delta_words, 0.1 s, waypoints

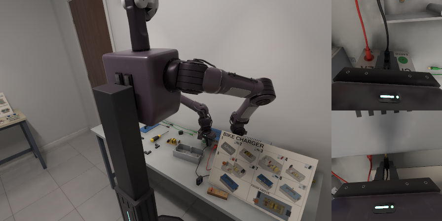R 359 757 891, 4 100 4, 74 0 -67, 12. L 227 756 1057, 16 97 18, -74 0 68, 12. Base. Camera 1586, -4 41 91, 100 9 0

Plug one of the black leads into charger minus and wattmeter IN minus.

R right 1 down 1 away 1 tipaway 0 close 12 L right 1 down 1 away 1 tipaway 0 close 12 B500500500
